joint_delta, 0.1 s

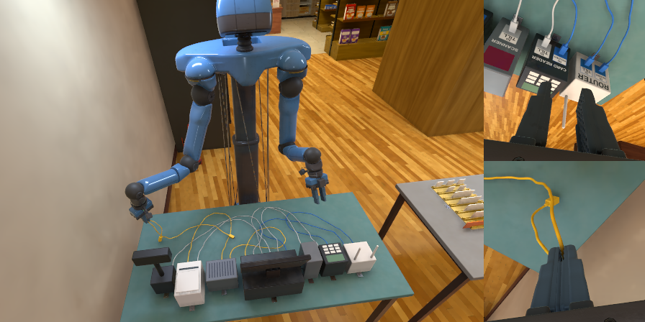R joints 42 23 86 -7 -109 88, 421 -563 206, -8 -8 -99, 74 -67 0, 3. L joints 8 -3 129 -5 -97 8, 477 287 273, 45 14 -88, -30 95 0, 28. Torso joints 835. Base. Camera 1226 -125 1195, -76 5 -64, 11 99 -5

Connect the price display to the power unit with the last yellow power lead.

R518478496510539409497 L502500499501501499500 B500500500
